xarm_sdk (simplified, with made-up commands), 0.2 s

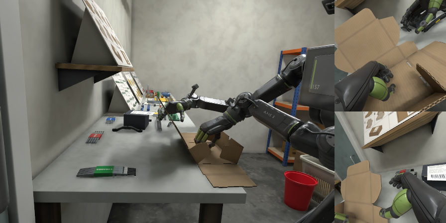R 637 -183 943, 9 88 -46, 98 1 22, 76, tips 15 1 124, 21 92 126, 4 92 125, -13 93 121, -28 94 107. L 515 -22 865, 8 -15 -99, -100 -2 -8, 16, tips 16 -37 121, 21 -71 126, 4 -64 123, -12 -67 120, -27 -72 110. Base. Camera 722 729 1144, -7 -98 -19, -100 6 5
right.set_servo_cartesian([637.2, -183.0, 943.0, 154.6, -59.4, 113.1])
right.set_gripper_position(672)
right.move_thumb(14.9, 1.4, 124.3)
right.move_index(21.0, 92.1, 125.6)
right.move_middle(3.8, 92.3, 124.9)
right.move_ring(-12.6, 92.7, 121.5)
right.move_little(-27.6, 94.1, 107.4)
left.set_servo_cartesian([515.2, -22.4, 865.1, -175.3, -8.6, -89.4])
left.set_gripper_position(140)
left.move_thumb(16.3, -36.5, 121.0)
left.move_index(21.3, -71.1, 125.5)
left.move_middle(4.0, -63.6, 122.5)
left.move_ring(-12.1, -66.6, 120.3)
left.move_little(-27.0, -72.0, 109.5)
base.move(0.0, 0.0, 0.0)

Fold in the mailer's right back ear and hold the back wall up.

right.set_servo_cartesian([640.6, -183.1, 941.0, 154.7, -59.4, 113.0])
right.set_gripper_position(669)
right.move_thumb(14.9, 0.7, 124.3)
right.move_index(20.9, 91.8, 125.5)
right.move_middle(3.8, 92.5, 124.9)
right.move_ring(-12.5, 92.9, 121.5)
right.move_little(-27.6, 93.7, 107.7)
left.set_servo_cartesian([511.8, -20.1, 848.5, -177.0, -8.7, -89.1])
left.set_gripper_position(391)
left.move_thumb(14.3, -14.5, 125.0)
left.move_index(21.3, -70.1, 125.5)
left.move_middle(4.0, -78.6, 127.5)
left.move_ring(-13.1, -73.6, 123.3)
left.move_little(-27.1, -71.8, 109.5)
base.move(0.0, 0.1, 0.0)
